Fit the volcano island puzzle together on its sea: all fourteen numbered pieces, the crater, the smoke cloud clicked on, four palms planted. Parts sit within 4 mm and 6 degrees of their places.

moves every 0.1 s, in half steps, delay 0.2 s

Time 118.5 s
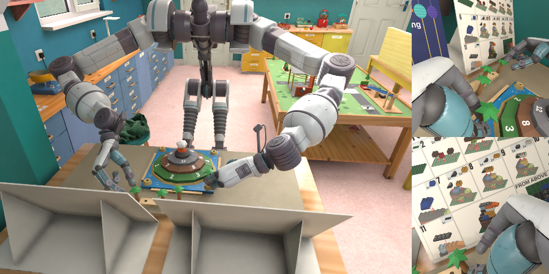C531 R434647413564565459442505419009t522537653i524578655m509554593e342595544 L505645420446567551568500573000t521455653i525427655m509445579e621580495

R508508499500506500500 L498504500500500498500
R516514498500514500500 L496506502499500494500
R529522491500518498500 L496508500
R536526484498518498500e539544470 L496508498
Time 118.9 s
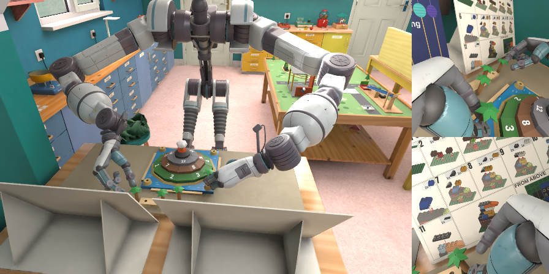C531 R435648413562565457440505420009t522537653i524578655m509554593e342596544 L504645421446567551568499573000t521455653i525427655m509445579e621580495

R532522482500512500500 L498510498
R522508483t500502500i500497500 L500510500
R511500491t499506500i500494500
R506502497i500494500
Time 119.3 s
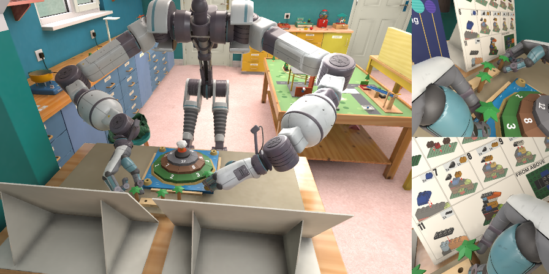C531 R441652409558564450432505427009t522537653i524578655m509554593e349604539 L504647420447568551568498573000t522455653i525427655m509445579e620580494

Rt500505500i501493500
Rt500505500i501493500
R500500500t501503499i501496499
Rt501507498i501493497m500500497
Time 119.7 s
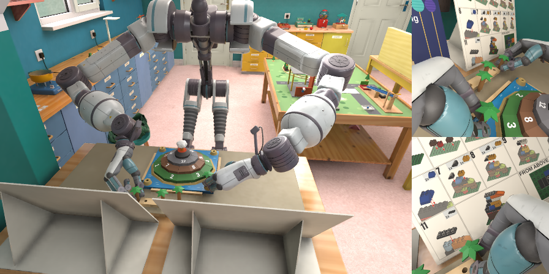C531 R442652408558564450432505427000t521542654i524572656m509554593e350605537 L504648421447568551568498573000t522455653i525427655m509445579e620580494

Rt501511496i502490495m500499496 Lt502493498i501507498m500499500
Rt501511496m500500496 Lt500498499i500502499m500499500
Rt501512497i502489497m500500496 Lt500501500i500499500m500501500
Rm500500496 Lm500501500
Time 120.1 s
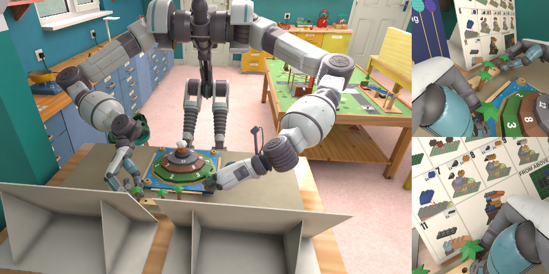C531 R442652408558564450432505427000t521543653i525571655m509554590e350605538 L504648421447568551568498573000t522455653i525427655m509444579e620580494

Rt501511497m500500496 Li500499500
Lt500501500i500499500
Ri501488496m500500496 Lt500503500i500497500
Lt500504500
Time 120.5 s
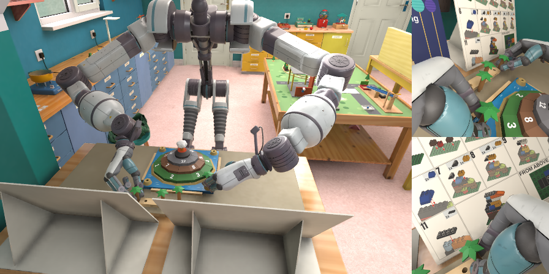C531 R442652408558564450432505427000t521544653i525571656m509554585e350605538 L504648421447568551568498573001t522456653i524425655m509445579e620580494

Rm500500496 Lm500500503
Lt500503500i499499500m500500507
Rm500501498 Lm500501510
L502500500m500501509
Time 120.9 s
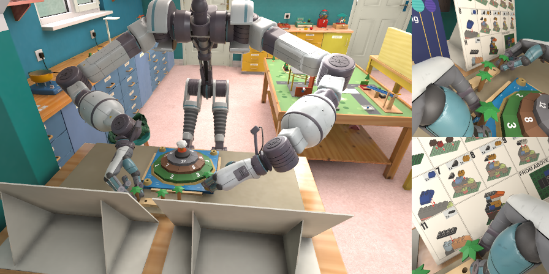C531 R442652408558564450432505427000t521544653i524571655m509554580e350605538 L504648421447568551568498573006t521460653i524423655m509445581e620580494

L504500498m499500506
L509500491
L516498484t500499500i500501500m500499502
L522492477t500496500i500504500
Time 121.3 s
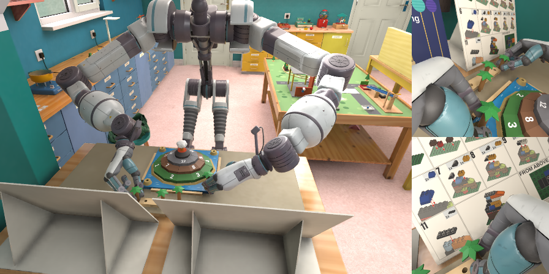C531 R442652408558564450432505427000t521544653i524571655m509555579e350605538 L505648420447568551568499573007t521462653i524422655m508446591e620580494

L523484475
L520470480t500496500i500505500
L515458488t500497500i501505500e506474497
L504454498t500497500i501505500e508470499
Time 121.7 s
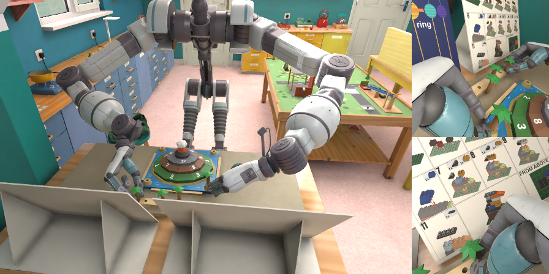C531 R442652408558564450432505427000t521544653i524571655m509555579e350605538 L509645416447568551568498573002t521458653i524426655m509445593e620580494

L494458505t500497500i501505500e508476501
L494476505t500497500i500505500
Lt500497500i500504500
Lt500496500
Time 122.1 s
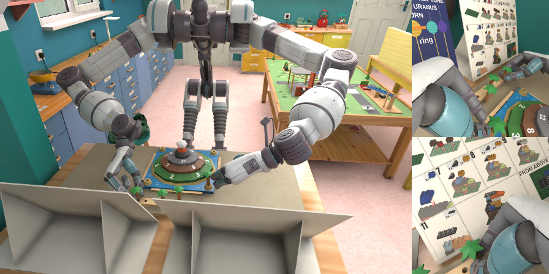C531 R442652408558564450432505427000t521544653i524571655m509555579e350605538 L509636415447568551568499573000t522454653i525432655m509445593e622575494

hold
L498500504498500500500t500496500
L488496517488494497500t500498499i501505499
L477492531477490496500t500497499m500500497
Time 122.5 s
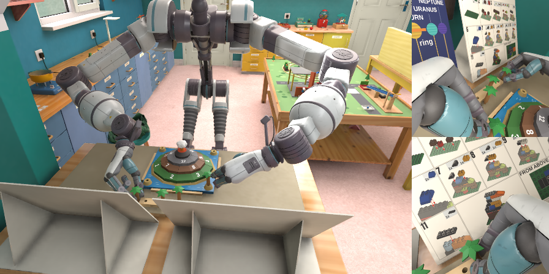C531 R442652408558564450432505427000t521544653i524571655m509555579e350605538 L509636415447568551568499573000t522452653i525434655m509445593e622575494

L473492531482492498500m500501496
L474500523m500500496
L483508510m500500496
L494514503
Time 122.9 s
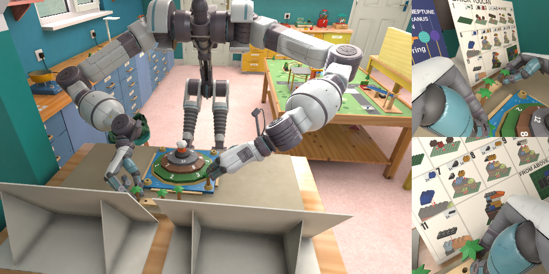C531 R442652409558564450432505427000t521544653i524571655m509555579e350605538 L505635420446575540565506576000t522452653i525435655m509446589e627572498

L502512498m500500498
L504512500e498502498
L502514500t500495498i501506498
L500516500t499492497i501509497m500500499
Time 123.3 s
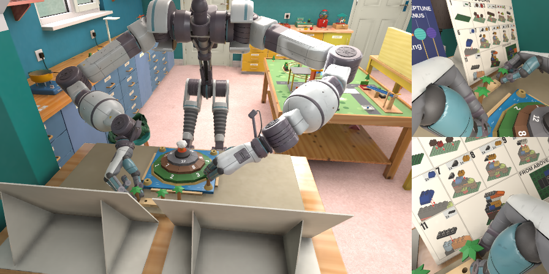C531 R442652408558564450432505427000t521544653i524571655m509555579e350605538 L504637421446574540565506576000t522452653i525435655m509446586e626573498

Lt499490496i502510496m500500497
L500514500m500500496
Lm500500496
Lm500499497
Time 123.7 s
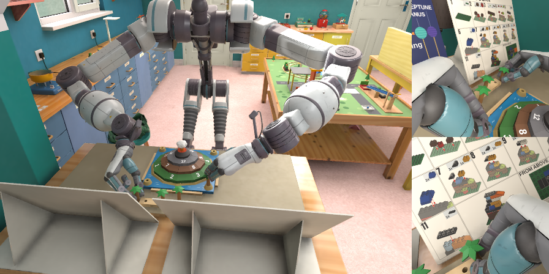C531 R442652409558564450432505427000t521544653i524571655m509555579e350605538 L504638421446574540565506576000t525451653i526436655m509445584e626573498

R500500498 Li501510497m500499497
R500496498 L498506500
R500488498 L498500500i501511496
R500474504 L498486500t498490497
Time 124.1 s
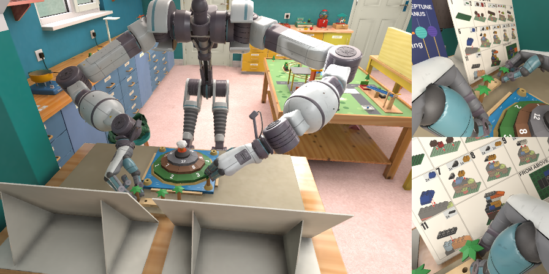C531 R442652409558564450432505427000t521544653i524571655m509555579e350605538 L504638421446574540565506576000t525451652i526436655m509445579e626573498

R502462516500494500500 L496474496500498502500
R507460545500484500500e467464526 L477472476506490501500
R510468573500474498500e455458543 L459486454512482503500
R511484579500472498500e455462551 L443512440517476504500t499495498i500504498m500500503e449496453
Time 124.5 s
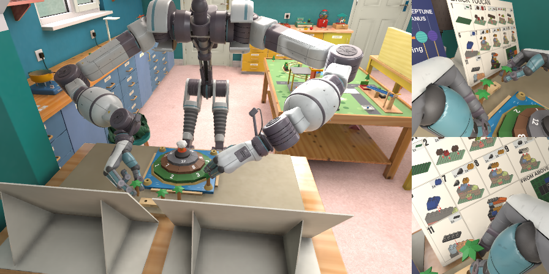C531 R443646411560564452434505425000t521544653i524571655m509555579e349603538 L503634420445574540563505577000t523451653i526436655m509445579e627572498

R508500570500474498500e463472546 L441540438519474504500t499505500i499491501m500500507
R507508545500482498500 L452552445517476504500t499512500i498485501m500503510
R505516526502488498500 L465558460510482503500t499512501i499487500m500501510
R503512510 L481546478504488502500m500500507
